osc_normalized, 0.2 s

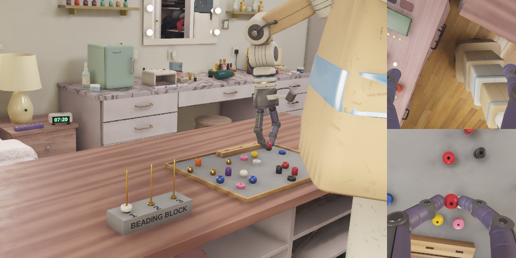R 283 -604 70, -14 6 -99, 35 94 1, 15, tips 0 -16 145, 0 15 146. L 453 280 307, 0 0 -100, 0 -100 0, 126, tips 0 75 146, 0 -74 147. Base. Camera 55 604 410, 33 -91 -25, -93 -35 4

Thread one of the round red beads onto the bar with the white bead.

[0.087, 0.258, 0.092, 0.016, -0.052, 0.361, 0.99, 0.000, 0.000, 0.000, 0.000, 0.000, 0.000, 0.000, 0.000, 0.000, 0.000, 0.000, 0.000, -1.00, 0.000, 0.000, 0.000, 0.000, 0.000, 0.000, 0.000, 0.000, 0.000]
